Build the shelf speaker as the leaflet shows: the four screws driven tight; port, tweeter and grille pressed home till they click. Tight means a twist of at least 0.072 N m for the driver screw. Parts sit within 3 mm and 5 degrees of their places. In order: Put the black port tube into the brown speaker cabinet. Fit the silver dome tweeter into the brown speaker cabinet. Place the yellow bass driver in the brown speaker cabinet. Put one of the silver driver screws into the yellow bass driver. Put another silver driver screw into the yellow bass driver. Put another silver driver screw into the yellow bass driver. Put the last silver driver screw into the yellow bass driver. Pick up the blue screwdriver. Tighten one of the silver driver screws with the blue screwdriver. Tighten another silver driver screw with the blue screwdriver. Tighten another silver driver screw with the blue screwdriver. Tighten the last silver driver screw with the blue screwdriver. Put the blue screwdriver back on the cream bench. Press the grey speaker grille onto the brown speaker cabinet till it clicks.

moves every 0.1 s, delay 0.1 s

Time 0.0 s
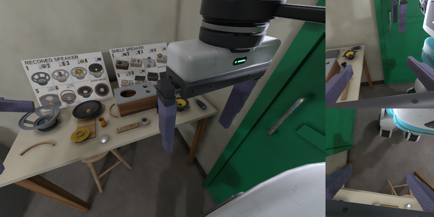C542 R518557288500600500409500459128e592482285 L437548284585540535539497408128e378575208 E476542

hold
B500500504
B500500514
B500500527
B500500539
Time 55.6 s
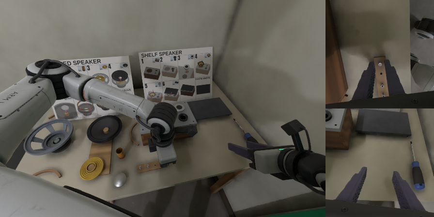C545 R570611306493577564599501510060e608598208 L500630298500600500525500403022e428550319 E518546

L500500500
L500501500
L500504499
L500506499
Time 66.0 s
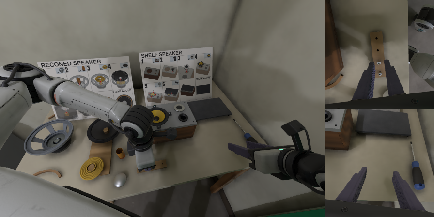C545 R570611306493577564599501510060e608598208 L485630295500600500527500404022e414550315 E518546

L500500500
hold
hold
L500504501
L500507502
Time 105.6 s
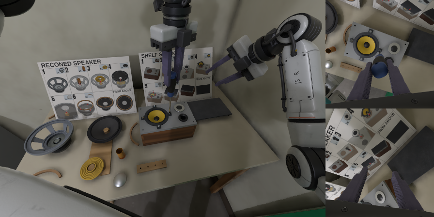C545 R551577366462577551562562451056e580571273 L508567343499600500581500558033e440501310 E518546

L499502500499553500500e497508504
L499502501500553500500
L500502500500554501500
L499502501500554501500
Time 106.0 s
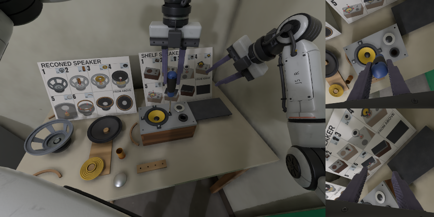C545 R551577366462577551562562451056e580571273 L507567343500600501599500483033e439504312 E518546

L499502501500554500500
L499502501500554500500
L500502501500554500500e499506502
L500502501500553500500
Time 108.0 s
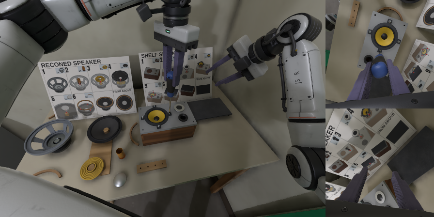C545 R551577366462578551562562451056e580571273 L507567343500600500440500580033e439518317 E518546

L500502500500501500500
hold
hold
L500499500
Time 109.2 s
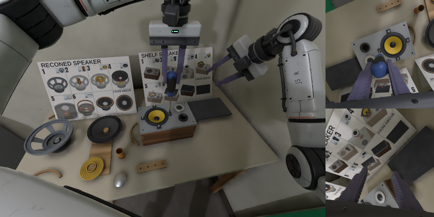C545 R551577366462578551562562451056e580571273 L507567343500600500400500491033e439515317 E518546

L500500500500447500500
L500500500500447499500
L500499500500448499500
L500499500500448500500e500492497
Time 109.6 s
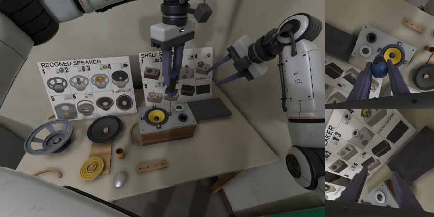C545 R551577366462577551562562451056e580571273 L507567343501600500437501422033e438513316 E518546

L500500500500448500500
L500500500500448500500
L500500500500448500500
L500500500500448500500e502490496
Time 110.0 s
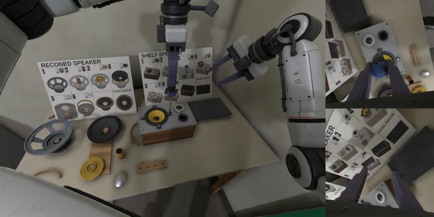C545 R551577366462578551562562451056e580571273 L507567343501600500512500401033e438510315 E518546

L500499500500447500500
L500499500500447500500
L500500500501448500500
L500500500500448500500
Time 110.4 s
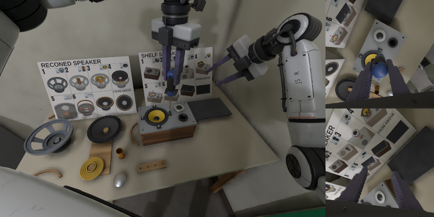C545 R551577366462578551562562451056e580571273 L507567343500600501580500440033e439507313 E518546

L500500500500448500500
L500500500500448500500e503490495
L500500500500448500500
L500499500500447500500
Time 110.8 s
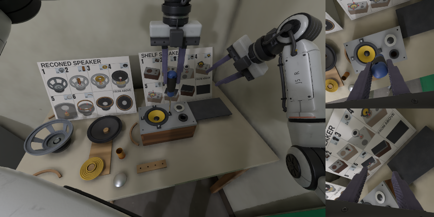C545 R551577366462578551562562451056e580571273 L507567343500600500599500515033e439503311 E518546

L500500500500451500500
L500502500500470501500
L500504499500494500500
L499503500500521500500
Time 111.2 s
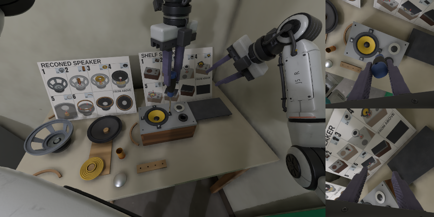C545 R551577366462577551562562451056e580571273 L507567343499600500576500565033e440500310 E518546

L499502500499542501500
L500502500499551501500
L499502500500553501500e498507504
L499502500500553500500
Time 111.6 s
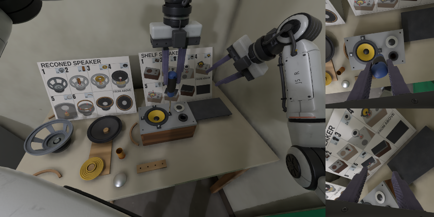C545 R551577366462577551562562451056e580571273 L508567343499600500599501510033e440503311 E518546

L499502501500553500500
L499502501500554501500
L499502501500554501500
L499502501500553500500
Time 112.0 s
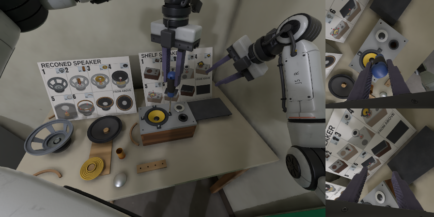C545 R551577366462577551562562451056e580571273 L508568343500600501576500435033e439507313 E518546

L499502501500553500500e498506502
L500502501500553500500
L500502501500553500500
L500502500500553500500
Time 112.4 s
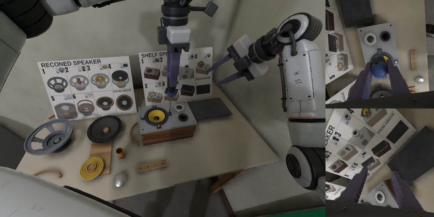C545 R552577366462577551562562451056e580571273 L507567343500600500507500400033e438510314 E518546

L500502500500553500500
L500502501500554500500
L500502501500554500500e498504501
L500502501500553500500
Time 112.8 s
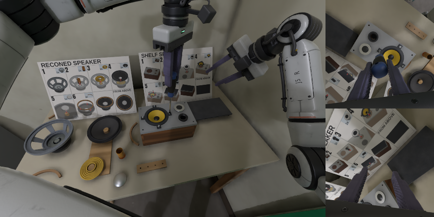C545 R551577366462577551562562451056e580571273 L507567343500600500433500426033e439513316 E518546

L500502500500553500500
L500502500500553500500
L500502501500553499500
L500502501500553499500
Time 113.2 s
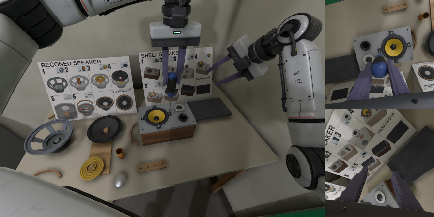C545 R551577366462577551562562451056e580571273 L507567343500600500400500496033e439515317 E518546

L500502500500553500500
L500502500500553500500
L500502500499550500500e501503501
L500502501499531500500
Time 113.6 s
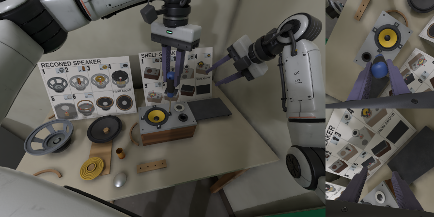C545 R551577366462577551562562451056e580571273 L507568343500600500427500568033e439518317 E518546

L500502500500511500500
hold
hold
L500499500
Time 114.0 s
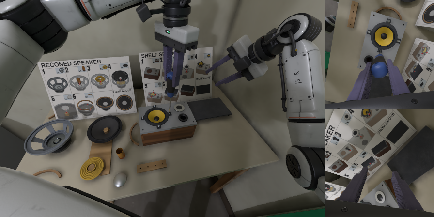C545 R551577366462577551562562451056e580571273 L507568343500600500441500581033e439518317 E518546

L500498500499497500500
L500497500500478500500
L500498500500458500500
L500499500500450500500
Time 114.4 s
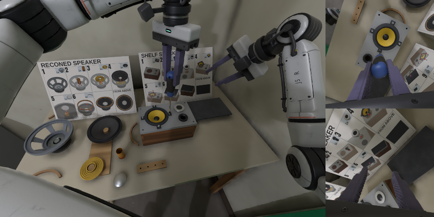C545 R551577366462578551562562451056e580571273 L507567343500600500424500565033e439517317 E518546

L500500500500448500500
L500500500500448499500e497493498
L500500500500448499500
L500499500500447500500
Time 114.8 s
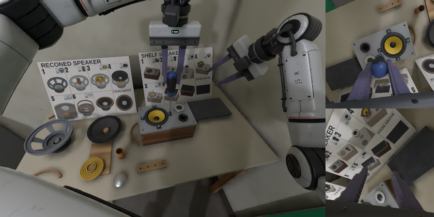C545 R551577366462578551562562451056e580571273 L507567343501600500400501491033e439515317 E518546

L500500500500447500500
L500500500500448500500
L500499500500448500500
L500499500500448500500e499491496
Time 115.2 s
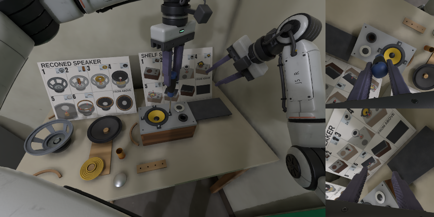C545 R551577366462578551562562451056e580571273 L507567343500600500437500422033e438513316 E518546

L500500500500448500500
L500500500501448500500
L500500500501447500500
L500500500500447499500
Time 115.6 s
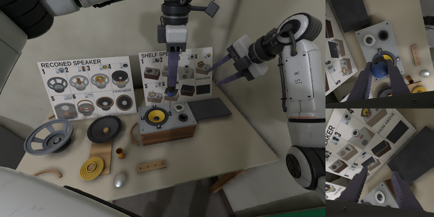C545 R551577366462578551562562451056e580571273 L507567343500600501512501401033e438510315 E518546

L500500500500448500500
L500499500500448500500e502489495
L500499500500448500500
L500499500501448500500
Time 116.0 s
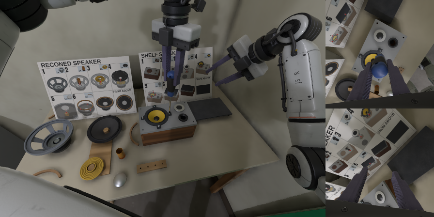C545 R551577366462578551562562451056e580571273 L507567343500600501580500440033e439507313 E518546

L499500500500448500500
L500500500500448500500
L500500500500447500500
L500500500500447500500
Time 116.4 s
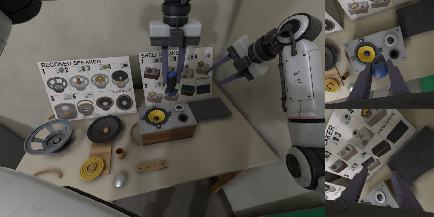C545 R551577366462578551562562451056e580571273 L507567343500600501599500516033e439503311 E518546

L500500500500451500500e504490494
L500501500500470500500
L500503500500494500500
L500503500500521501500
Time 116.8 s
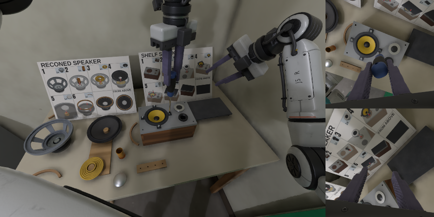C545 R551577366462577551562562451056e580570273 L507567343500600500575500566033e440500309 E518546

L500502500500542501500
L499502500500551500500
L499502500499553500500
L499502501500553500500
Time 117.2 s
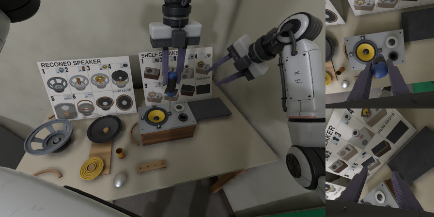C545 R551577366462577551562562451056e580570273 L507567343500600501599500511033e439503311 E518546

L499502500500553500500
L499502501500553500500e498506503
L500502501500553501500
L500502500500553501500
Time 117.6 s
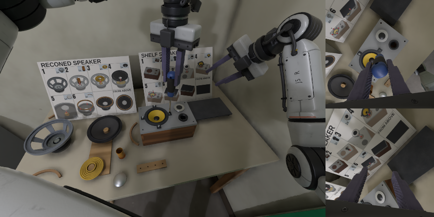C545 R551577366462577551562562451056e580570273 L507567343500600500577500436033e438506313 E518546

L500502500500553500500
L499502501500553500500
L499502501500553500500
L500502501500553500500
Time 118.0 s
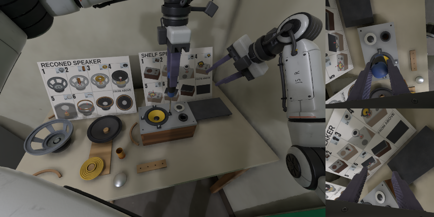C545 R551577366462577551562562451056e580570273 L507567343500600500507500400033e438510315 E518546

L500502501500553500500e499505502
L500502500500553500500
L500502500500553500500
L500502500500553500500
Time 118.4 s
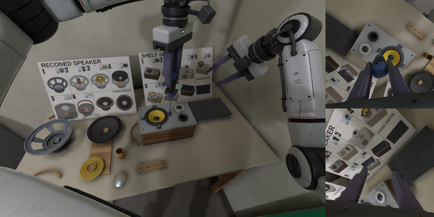C545 R551577366462577551562562451056e580571273 L507568343500600500434500425033e438513316 E518546

L500502501500553500500
L500502501500553499500
L500502501500553499500e498503501
L500502500500553500500
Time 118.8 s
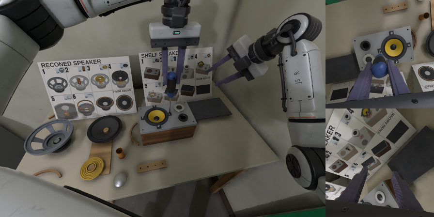C545 R551577366462577551562562451056e580571273 L507568343500600499400500496033e439516317 E518546

L500502500500553500500
L500502500500553500500
L500502500499550500500
L500502500500531500500
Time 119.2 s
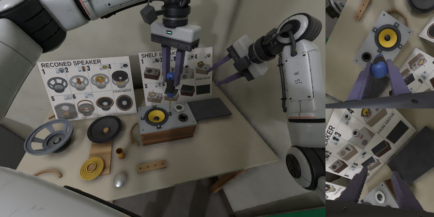C545 R551577366462577551562562451056e580571273 L507568343500600500427500568033e439517317 E518546

L500502500500511500500
hold
hold
L500499500
L500498500500496500500
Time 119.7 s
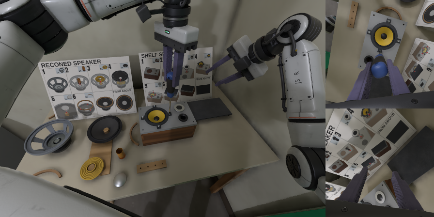C545 R551577366462577551562562451056e580571273 L507568343500600500441500581033e439518318 E518546

L500497500500478500500
L500498500500458500500
L500499500500449499500
L500500500500448499500e498493498
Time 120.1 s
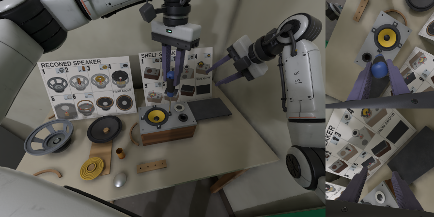C545 R551577366462578551562562451056e580571273 L507567343500600500418500557033e439517317 E518546

L500500500500448500500
L501499500500448500500
L500499500500448500500
L500500500500448499500
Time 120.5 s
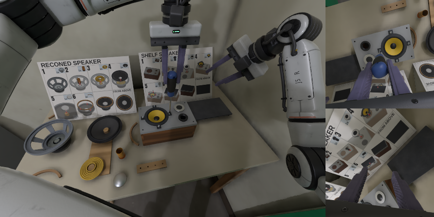C545 R551577366462578551562562451056e580571273 L507567343500600500402500481033e439515316 E518546

L500500500500448499500
L500500500500447500500e499492497
L500500500500447500500
L500500500500448500500
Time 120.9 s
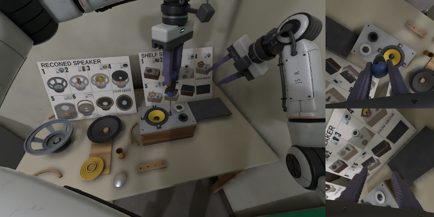C545 R551577366462578551562562451056e580571273 L507567343501600500446500416033e438512315 E518546

L500499500500448500500
L500499500500448500500e500491496
L500500500500448500500
L500500500501448500500
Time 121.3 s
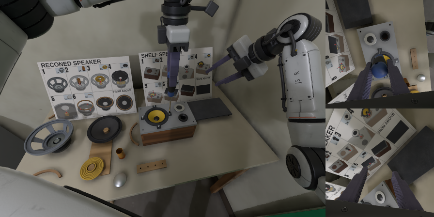C545 R551577366462578551562562451056e580571273 L507567343500600500523500403033e438509314 E518546

L500500500500447500500
L500500500500447500500
L500500500501448500500e502490495
L500499500500448500500
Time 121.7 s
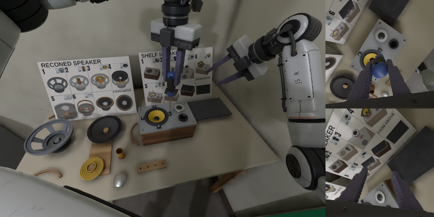C545 R551577366462578551562562451056e580571273 L507567343500600500586500449033e439506313 E518546

L499499500500448500500
L499500500500448500500
L500500500500448500500
L500500500500451500500e504490495
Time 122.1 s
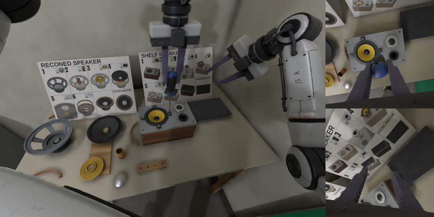C545 R551577366462578551562562451056e580571273 L507567343500600500597500526033e439503311 E518546

L500502500500470501500
L500503499500493501500
L499503500500521501500
L499502500500543500500
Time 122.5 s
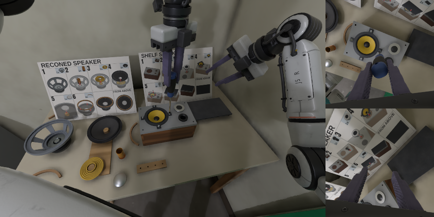C545 R551577366462577551562562451056e580571273 L507568343499600500576500565033e440500310 E518546

L499502500500551500500
L500502500500553501500
L500502501500553501500
L499502501499553501500
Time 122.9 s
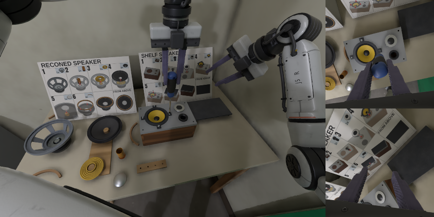C545 R551577366462577551562562451056e580571273 L508568343500600501600500500033e439504312 E518546

L499502501500554500500e497507503
L499502500500554500500
L499502501500553500500
L500502501500553501500
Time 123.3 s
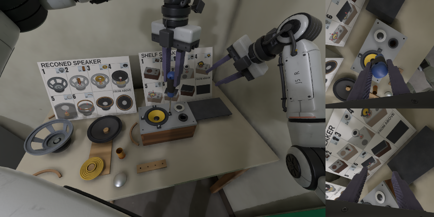C545 R551577366462577551562562451056e580571273 L507568343500600501569500428033e438507313 E518546

L500502501500554501500
L500502501500554500500
L499502501500553500500e497505502
L499502501500553500500
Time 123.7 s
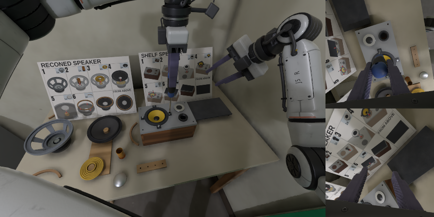C545 R551577366462577551562562451056e580571273 L507568343500600500496500400033e438511315 E518546

L500502500500553500500
L500502500500550500500
L500502501500531500500
L500502501500511500500
